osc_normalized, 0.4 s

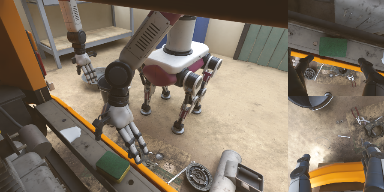R 552 -315 458, 0 0 -100, 0 100 0, 126, tips 0 -75 145, 23 74 147, 0 74 147, -23 74 147. L 793 230 508, 27 6 -96, 18 -98 -1, 111, tips 0 66 145, 23 -102 129, 0 -63 147, -23 -102 129. Camera 983 509 927, -63 -52 -58, -65 76 2

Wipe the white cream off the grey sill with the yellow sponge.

[0.000, 0.000, 0.000, 0.000, 0.000, 0.000, -1.00, 0.000, 0.000, 0.000, 0.000, 0.000, 0.000, 0.000, 0.000, 0.000, 0.000, 0.000, 0.000, 0.087, 0.071, -0.268, -0.005, -0.006, -0.014, -0.78, 0.000, 0.000, 0.000, 0.000, 0.000, 0.000, 0.000, 0.000, 0.000, 0.000, 0.000, 0.000]
